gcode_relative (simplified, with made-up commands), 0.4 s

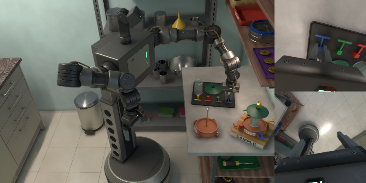R 376 -402 318, 0 0 -100, 0 -100 0, 110. L 580 377 30, -1 2 -100, -93 -37 0, 15. Base. Camera 1011 -1126 1321, -49 61 -62, 81 57 -9

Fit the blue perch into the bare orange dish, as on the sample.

T2 G91 G1 X-1.3 Y-0.2 Z10.8 A0.0 B0.0 C0.0 S0.0
